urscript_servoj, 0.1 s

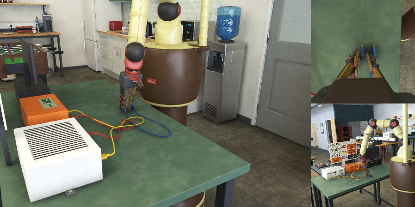R joints -17 28 45 88 -28 32 152, 490 66 28, -10 -29 -95, -94 34 0, 25. Torso joints 402. Base. Camera 1374 848 457, -77 -54 -33, -57 82 1
servoj([-0.2911, 0.4963, 0.7914, 1.5292, -0.4848, 0.5627, 2.6555])
rq_move(207)
set_torso([0.402])
set_base([0.000, 0.000, 0.0000])

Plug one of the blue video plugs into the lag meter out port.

rq_move(255)
set_base([0.000, 0.000, -0.0003])
